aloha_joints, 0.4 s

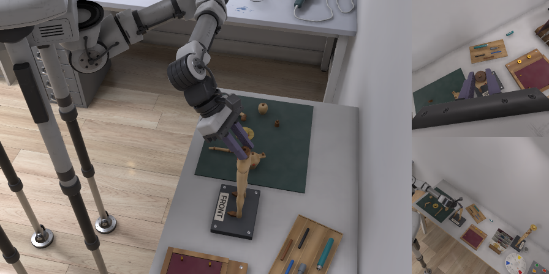R joints -11 105 77 124 109 81 -77, 571 -404 270, 49 -43 -76, -66 -76 0, 25. Torso joints 630. Base. Camera 342 -1086 1098, 14 66 -74, 98 -21 -1
[-0.186, 1.841, 1.339, 2.159, 1.902, 1.421, -1.338, 0.23, 0.630, 0.000, 0.000, 0.000]

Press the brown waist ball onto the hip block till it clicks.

[-0.185, 1.835, 1.352, 2.163, 1.911, 1.417, -1.343, 0.00, 0.630, 0.000, 0.000, 0.000]
